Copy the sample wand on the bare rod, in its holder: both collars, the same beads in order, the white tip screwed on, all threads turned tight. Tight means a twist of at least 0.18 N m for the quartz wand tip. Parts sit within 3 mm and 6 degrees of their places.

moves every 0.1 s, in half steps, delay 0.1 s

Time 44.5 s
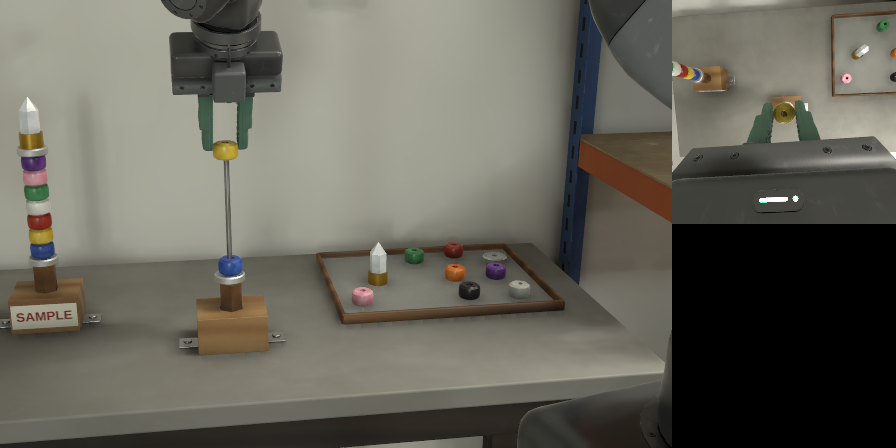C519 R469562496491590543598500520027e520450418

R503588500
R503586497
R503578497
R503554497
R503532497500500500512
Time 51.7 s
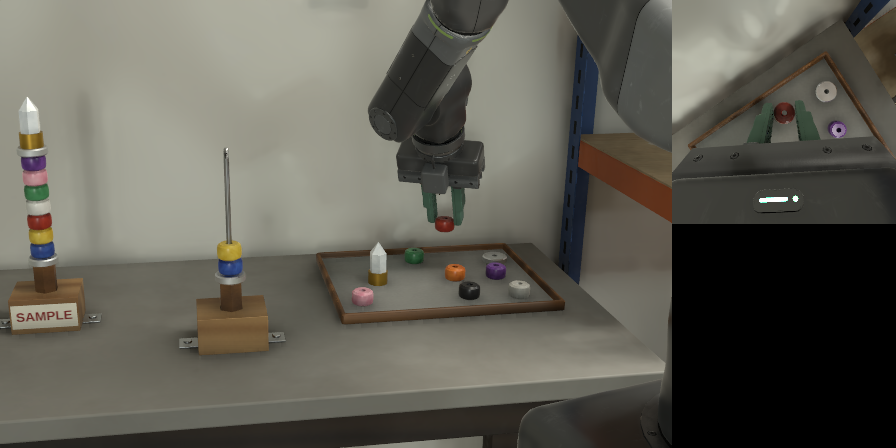C519 R537600559514590542595500468027e539487470

R437450433499484501500
R437448433499486499500
R438448432500486500500
R438448432500484500500
R440448433500484500500
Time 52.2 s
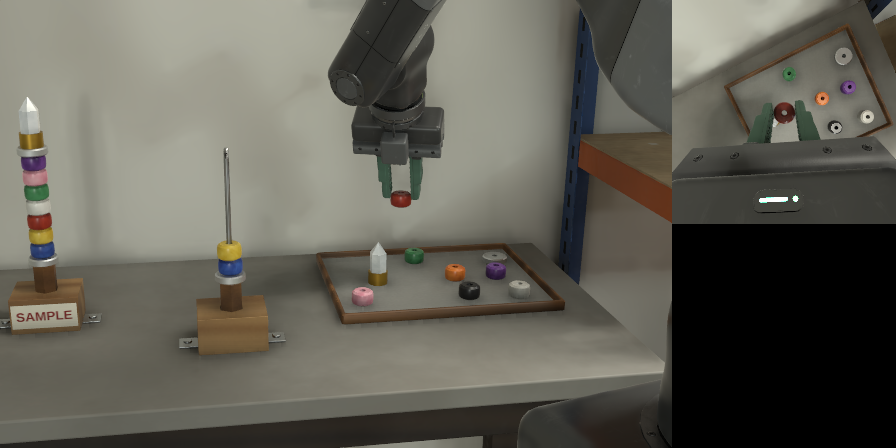C519 R520586542508590544598500481027e533470455

R438450435499486501500
R437450433499486501500
R437448433500486500500
R440448433500486500500
R440450433500484500500
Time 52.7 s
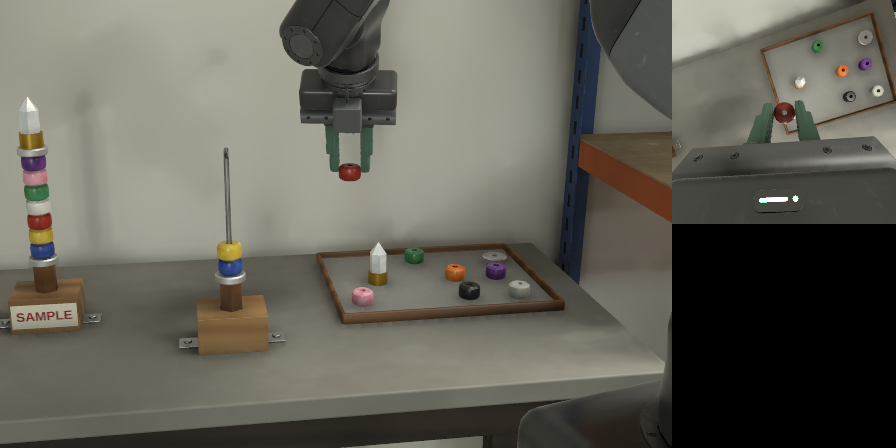C519 R502572524502590544600500495027e529458439

R440450433500484500500
R438450432499486501500
R437452433499484501500
R437456430500484500500
R436462429500484500500
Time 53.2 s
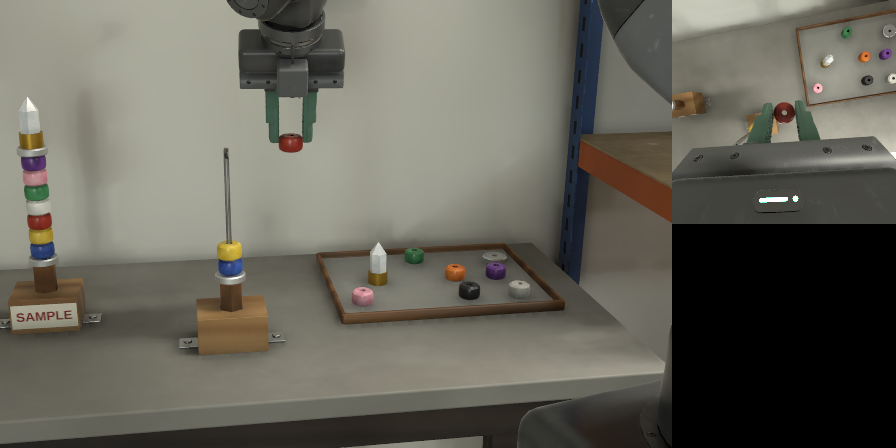C519 R484559506495590544599500510027e527449423

R436470429500486500500
R448482442499490501500
R464492457499492501500
R483498478
R496498493
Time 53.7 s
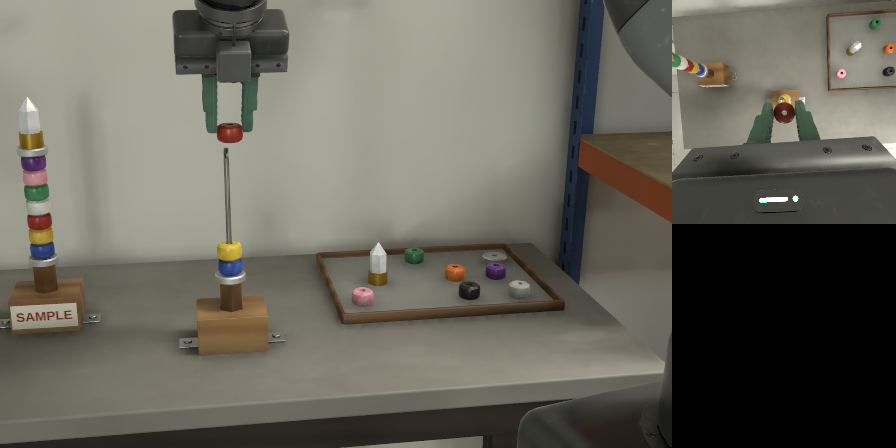C519 R470554491491590543598500520027e525445413

R503498500500500500500
hold
R503498500
R499500511
R498502521
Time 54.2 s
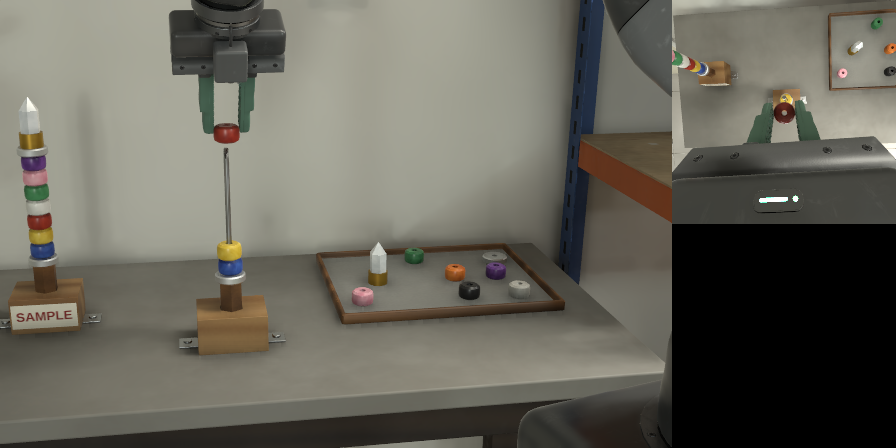C519 R470554491491590543598500520027e525445413

R497508524
R499510520
R501514510
R501520501
R501534499
